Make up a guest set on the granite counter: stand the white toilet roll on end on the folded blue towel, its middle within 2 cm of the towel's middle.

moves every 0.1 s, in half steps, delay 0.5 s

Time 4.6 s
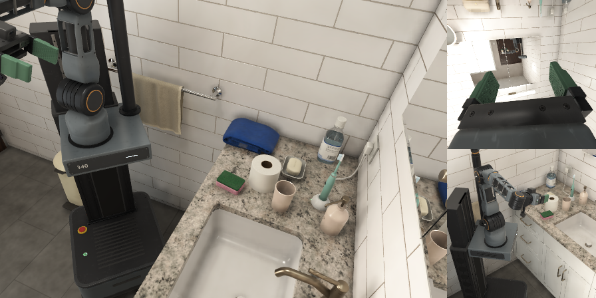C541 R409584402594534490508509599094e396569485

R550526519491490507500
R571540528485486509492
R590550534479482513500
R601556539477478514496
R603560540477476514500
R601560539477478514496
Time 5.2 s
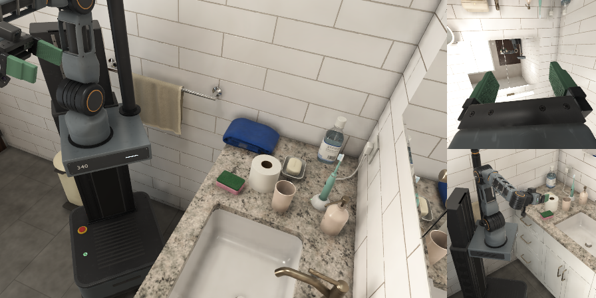C541 R412585403593535491505511599094e396570487

R603562540476478516500
R603562540476476516496
R603564538476476516500
R602564537474476515496
R602566537474476515500
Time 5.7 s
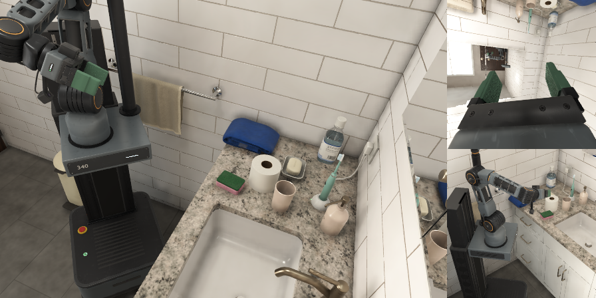C541 R437599412589545501485528595082e390572497

R602568537474476515495
R600568536474476515500
R602570537473474517496
R602570537473474517500
R599572534473474517497
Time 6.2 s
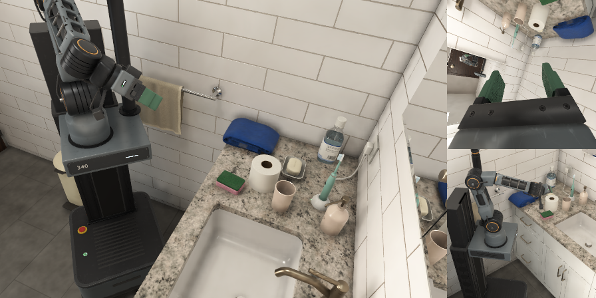C541 R465617422580559508459544580070e380571489

R598574536471472516500
R598576536471472516500
R597576533471474516500
R595576532471472518500
R595578532470470520500
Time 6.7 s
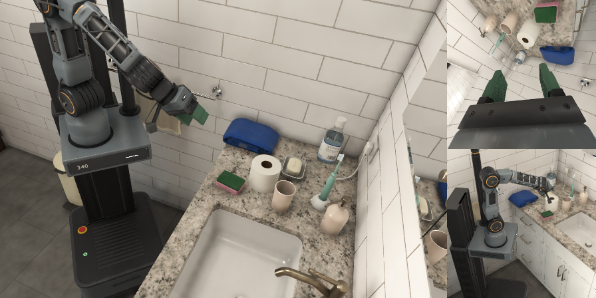C541 R493636432567574509435552555061e394569471

R593580531471472518500
R591584531469472517500
R588582529468470519500
R574572525473474517500
R556556517479480513500
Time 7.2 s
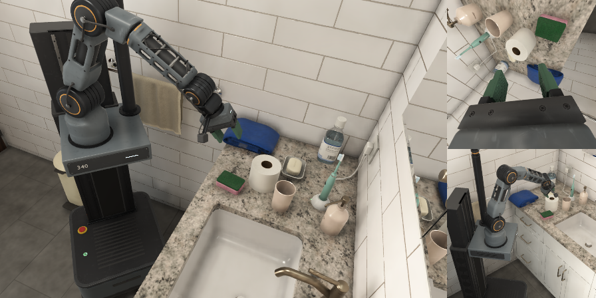C541 R520657441551586503415549520058e423576463

R537538509484486506500
R522522505490492502500
R510510502
R502502501499500502500
hold
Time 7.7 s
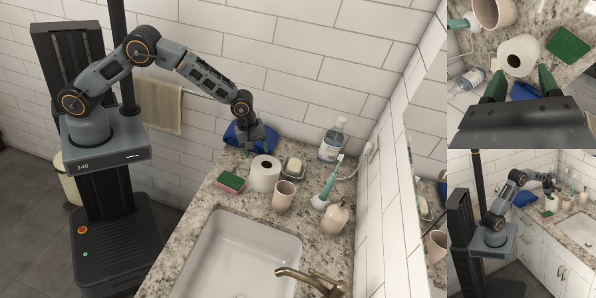C541 R544679448534593490407533484058e450596465

hold
R497510497498500510500
R493520495496500520500
R492534494495500522500
R489540495495500522500
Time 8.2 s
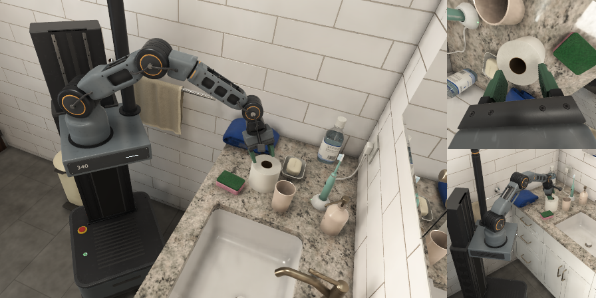C541 R549685450531594485407527475058e456605467

R493532497494500524500
R498522499495500522500
R498516504498500514500
R497514507502500505500
R498512506510500502500
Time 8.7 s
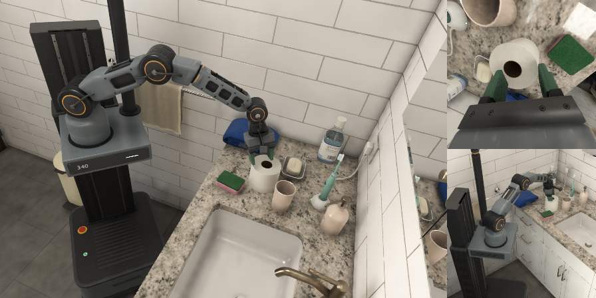C541 R548690449518597483404513474058e461612467

R499514502515498504500
R501514498519498506500
R501512498522500505497
R501508498517500505496
R503504499509500504500
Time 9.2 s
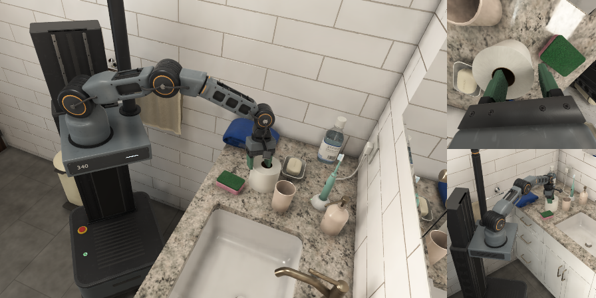C541 R547696450505598482403500474058e464621467

hold
R498502499
R498500499501500498497
hold
R500500500500500500497
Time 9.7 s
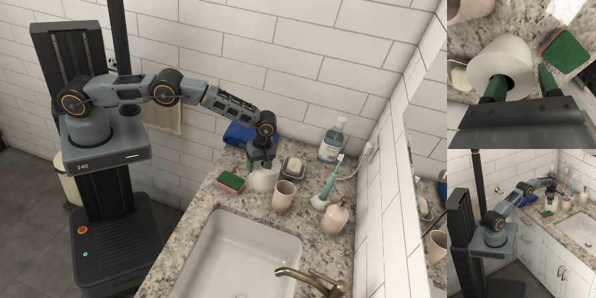C541 R547699450500600498404500473058e466627463

hold
R500500500500500500497
hold
R500500500500500500497
R500498500
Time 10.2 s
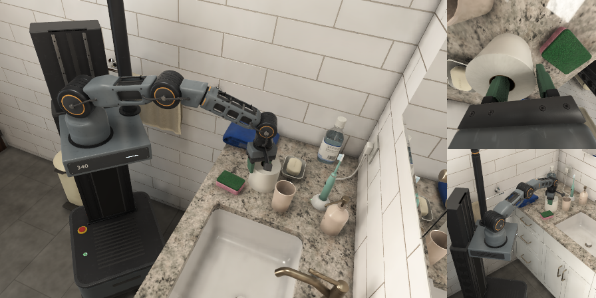C541 R547699450500600500404500474051e466628463

R499486502
R499468506500498500500
R498442521500492500500
R496424540500484500500
R493430562500476500500
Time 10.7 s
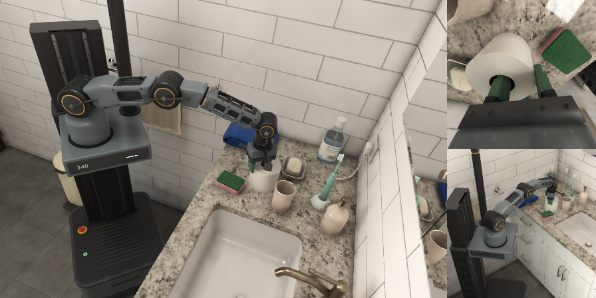C541 R547699450500600500404500474046e466628463

R492448575500470500500
R493466577500466500500
R494480576500466500500
R494488574500466500500
R496494575500466500500
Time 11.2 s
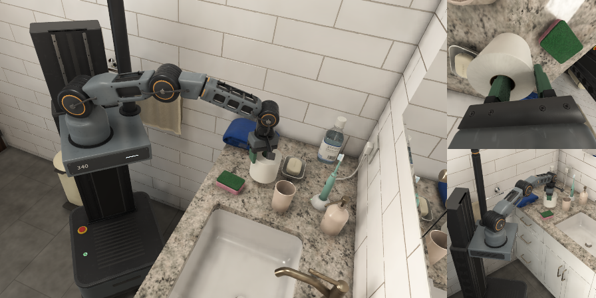C541 R547688454500600500405500467045e464622465

R495498576500466500500
R496500581500466500500
R494502589500468500500
R495504593500472500500
R493510588500478500500
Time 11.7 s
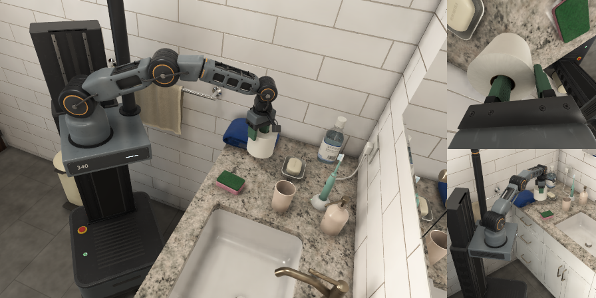C541 R546679476500600500420500439044e462615475

R494512574501486498500
R496514546503494499500
R498514525502498501500
R499508508
R499502502
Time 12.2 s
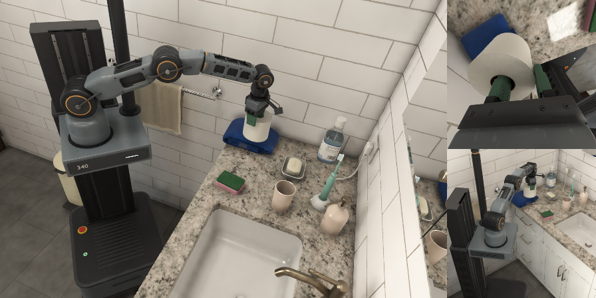C541 R545679502500600499445499417044e462619488

hold
hold
R500500500
R500504500
R500508500
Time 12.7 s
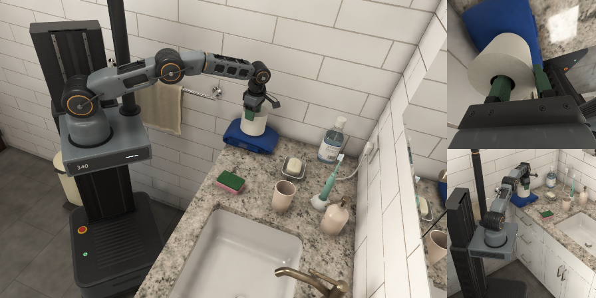C541 R544683511500600500448500414044e462622492

R500508500
R498508499
R498510499
R500508500
R500498500
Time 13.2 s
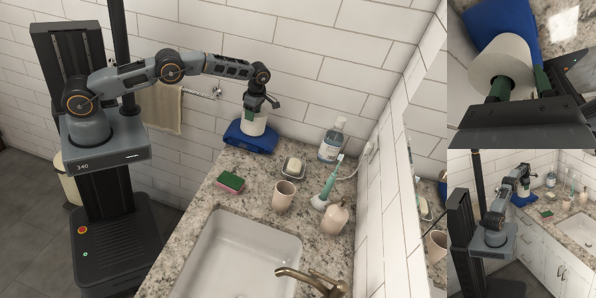C541 R544683511500600500448500414044e463622492

hold
R500498500
hold
hold
hold
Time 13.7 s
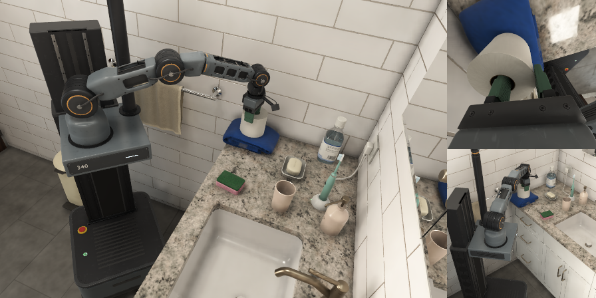C541 R544685511500600500448500414044e463622492

R500502500500500500505
R500504500500500500504
R500506500
R500508500500500500508
hold
R500500500500500500507
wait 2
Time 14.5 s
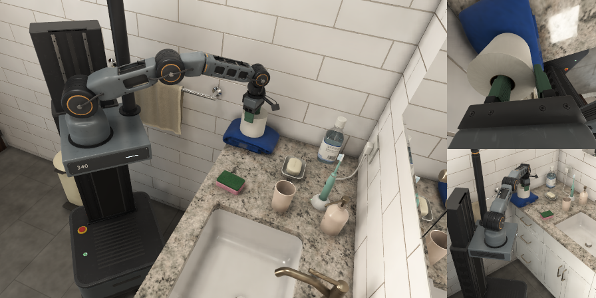C541 R544685511500600500448500414048e463623492

hold
R498490499
R498480499
R500468500
R500458500501500498520
R496446498503500488500
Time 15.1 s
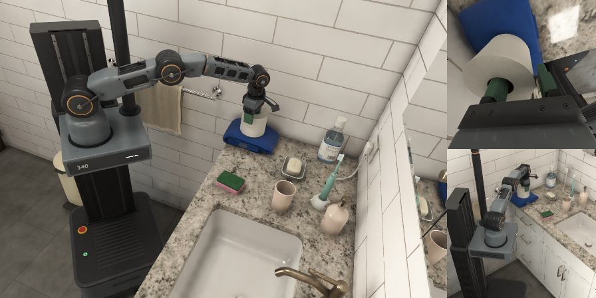C541 R544686511500600500448500414055e463623492

R488438497505500478538
R480442496507500473500
R475452493508500471525
R464460489508500471500
R454466487507500473500
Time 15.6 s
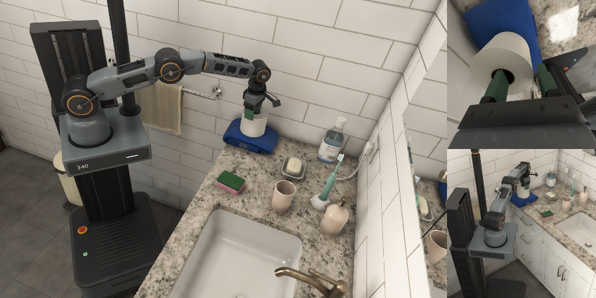C541 R544680511500600500448500414055e462621492

R455476487505500483500
R469490491
R486498496500500500500
hold
R498500499500500500500
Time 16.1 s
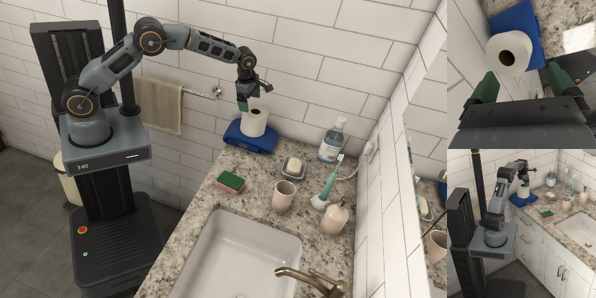C541 R539666509525597506451518415094e446594488

hold
hold
hold
hold
hold
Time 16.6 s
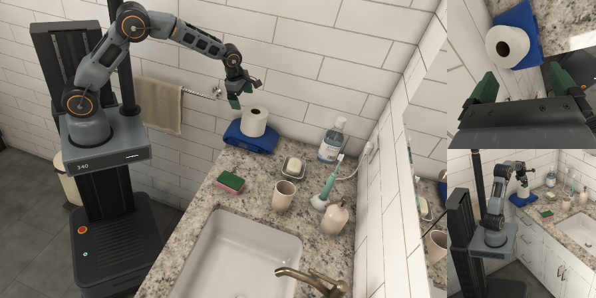C541 R532662508533594508452524415094e437585485

hold
hold
hold
hold
hold
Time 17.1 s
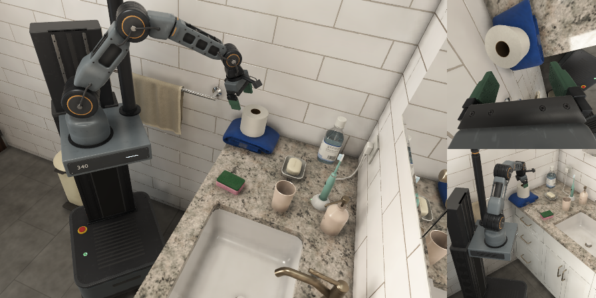C541 R532662508533594508452524415094e437585485

hold
hold
hold
hold
hold
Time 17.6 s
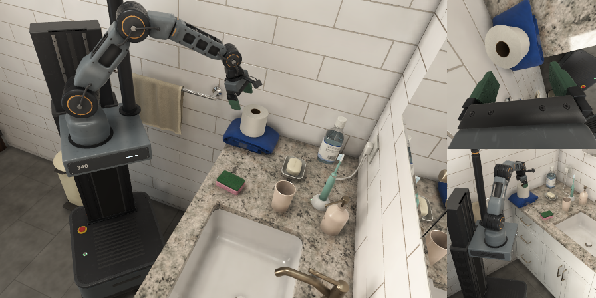C541 R532662508533594508452524415094e437585485

done
